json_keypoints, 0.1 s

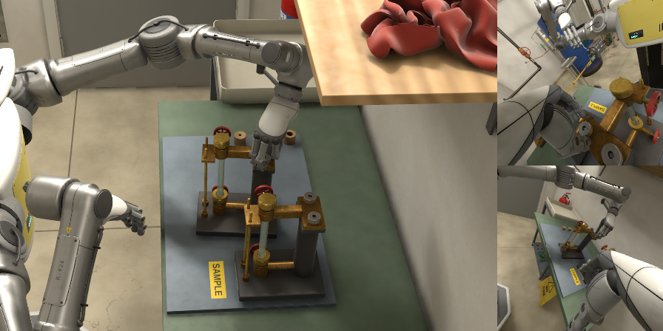R 315 -262 297, 0 0 -100, 79 61 0, 104, tips 9 -10 133, 25 112 135, 7 113 135, -11 113 131. L 673 -7 256, 0 0 -100, 54 84 0, 36, tips 14 -25 134, 26 -77 135, 8 -78 135, -11 -44 67. Base. Camera 386 -1310 1472, 14 72 -68, 99 -14 5
{"right": {"points": [314.8, -262.3, 416.6, 265.4, -299.6, 296.6, 363.7, -224.5, 296.5], "thumb": [8.8, -10.0, 133.1], "index": [24.9, 112.3, 134.9], "middle": [6.5, 112.7, 135.3], "ring": [-11.4, 113.1, 131.3]}, "left": {"points": [673.2, -7.1, 376.4, 688.4, 16.3, 256.5, 658.1, -30.5, 256.4], "thumb": [14.4, -25.2, 133.8], "index": [26.0, -76.5, 134.9], "middle": [8.3, -77.7, 135.1], "ring": [-10.9, -43.7, 66.8]}, "base": [0.0, 0.0, 0.000]}

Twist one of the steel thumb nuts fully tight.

{"right": {"points": [312.7, -260.2, 417.5, 263.5, -297.8, 297.6, 361.8, -222.7, 297.5], "thumb": [8.8, -9.9, 133.1], "index": [24.9, 112.2, 134.9]}, "left": {"points": [671.4, -4.8, 378.0, 687.1, 18.8, 258.1, 656.6, -28.5, 258.0], "thumb": [14.4, -25.3, 134.8], "index": [26.0, -76.5, 135.9], "middle": [7.4, -76.3, 135.4], "ring": [-10.9, -43.7, 70.5]}, "base": [-0.1, 0.2, 0.000]}
